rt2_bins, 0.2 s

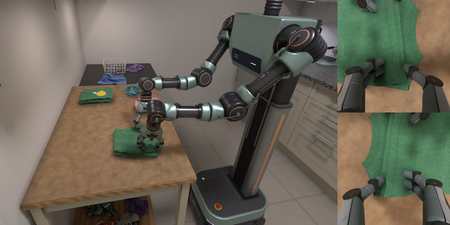R 591 -61 26, 7 28 -96, 98 14 12, 40, tips 0 -29 145, 12 28 147, -12 28 146. L 596 85 27, 5 -29 -96, -97 21 -11, 40, tips 0 29 146, 12 -28 147, -12 -28 147. Base. Camera 728 799 632, -25 -83 -50, -96 26 5

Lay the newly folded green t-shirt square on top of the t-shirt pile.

0 127 128 127 126 133 126 172 128 128 129 128 128 128 128 128 129 127 128 127 130 131 128 175 128 128 128 128 128 128 128 128 128 128 128 128
